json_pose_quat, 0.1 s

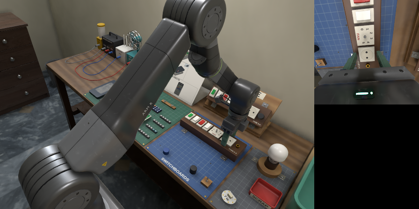R 652 -93 57, 1 0 -100, 100 1 1, 60. Base. Camera 28 -288 679, 56 54 -63, 71 -70 4
{"arm": {"position": [0.652, -0.093, 0.057], "rotation": [0.003, 0.703, 0.711, 0.002], "gripper": 0.060}, "base": [0.000, 0.000, 0.000]}

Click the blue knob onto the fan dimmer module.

{"arm": {"position": [0.652, -0.092, 0.070], "rotation": [0.002, 0.703, 0.711, 0.002], "gripper": 0.038}}
